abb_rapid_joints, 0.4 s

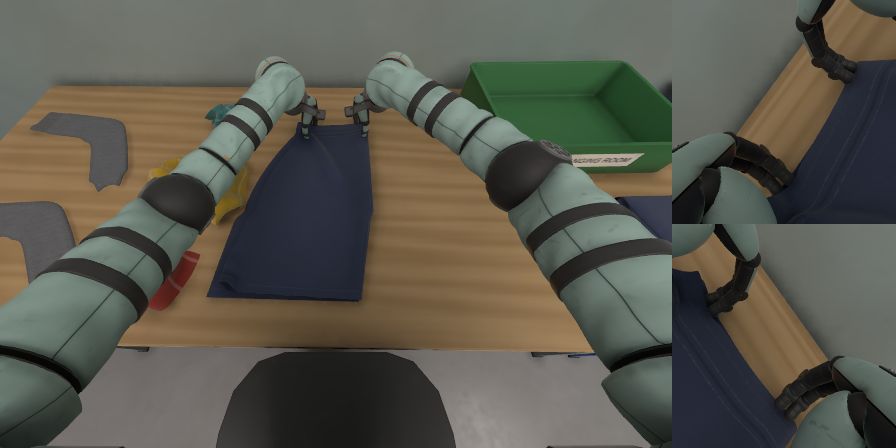R joints 84 23 -57 45 70 -64 45, 730 -65 29, 0 0 -100, 97 24 0, 41, tips 13 13 104, 17 66 105, 4 66 105. L joints 76 14 -26 45 49 -74 36, 729 68 23, 0 0 -100, -97 24 0, 42, tips 13 -12 104, 18 -67 105, 3 -67 105. Torso joints 180. Base. Head 0 48. Camera 178 0 479, 50 0 -87, 0 -100 0
T_ROB_R: MoveAbsJ [84.2,23.2,-57.2,45.3,70.4,-63.8,45.1], vmax, fine, tool0;
T_ROB_R: g_MoveTo 40.5;
T_ROB_R: Set_thumb [12.7,12.7,104.2];
T_ROB_R: Set_index [17.5,65.7,105.2];
T_ROB_R: Set_middle [3.6,66.0,105.2];
T_ROB_L: MoveAbsJ [75.7,13.8,-25.6,45.0,48.7,-73.6,36.2], vmax, fine, tool0;
T_ROB_L: g_MoveTo 41.5;
T_ROB_L: Set_thumb [12.8,-12.5,104.2];
T_ROB_L: Set_index [17.9,-66.6,105.1];
T_ROB_L: Set_middle [3.4,-66.6,105.2];
Set_torso [180.1];
Set_base [0.0,0.0,0.0];
Set_head [0.0,48.1];

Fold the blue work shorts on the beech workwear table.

T_ROB_R: MoveAbsJ [83.9,22.8,-57.3,44.8,70.0,-63.2,44.9], vmax, fine, tool0;
T_ROB_R: g_MoveTo 40.3;
T_ROB_R: Set_thumb [12.6,13.1,104.3];
T_ROB_R: Set_index [17.5,65.8,105.2];
T_ROB_L: MoveAbsJ [75.7,13.7,-25.7,44.2,48.7,-72.6,35.4], vmax, fine, tool0;
T_ROB_L: g_MoveTo 41.3;
T_ROB_L: Set_thumb [12.7,-12.6,104.2];
T_ROB_L: Set_index [18.0,-66.4,105.1];
T_ROB_L: Set_middle [3.4,-66.5,105.2];
Set_base [0.0,-0.1,0.0];
Set_head [-0.1,48.1];
